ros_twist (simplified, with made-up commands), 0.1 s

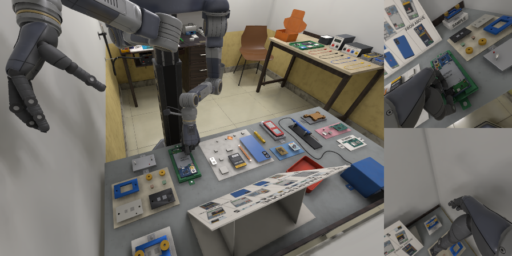R 613 -332 471, 38 43 -82, 58 -80 -15, 96, tips 15 -12 123, 21 106 124, 4 106 125, -13 107 122, -28 104 102. L 416 -66 16, -13 -17 -98, -99 5 12, 12, tips 18 -28 107, 18 -66 108, 6 -44 71, -10 -41 63, -22 -40 56. Base. Camera 933 -218 654, -69 25 -68, 34 94 1

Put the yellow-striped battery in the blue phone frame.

right_twist: {linear: {x: 0.000, y: 0.000, z: 0.000}, angular: {x: 0.00, y: 0.00, z: 0.00}}
right_gripper: {position: 0.096}
right_thumb: {thumb_x: 0.000, thumb_y: 0.000, thumb_z: 0.000}
right_index: {index_x: 0.000, index_y: 0.000, index_z: 0.000}
right_middle: {middle_x: 0.000, middle_y: 0.000, middle_z: 0.000}
right_ring: {ring_x: 0.000, ring_y: 0.000, ring_z: 0.000}
right_little: {little_x: 0.000, little_y: 0.000, little_z: 0.000}
left_twist: {linear: {x: 0.000, y: 0.000, z: 0.026}, angular: {x: 0.00, y: 0.00, z: 0.00}}
left_gripper: {position: 0.012}
left_thumb: {thumb_x: 0.000, thumb_y: 0.000, thumb_z: 0.000}
left_index: {index_x: 0.000, index_y: 0.000, index_z: 0.000}
left_middle: {middle_x: 0.000, middle_y: 0.000, middle_z: 0.000}
left_ring: {ring_x: 0.000, ring_y: 0.000, ring_z: 0.000}
left_little: {little_x: 0.000, little_y: 0.000, little_z: 0.000}
cmd_vel: {linear: {x: 0.000, y: 0.000}, angular: {z: 0.00}}
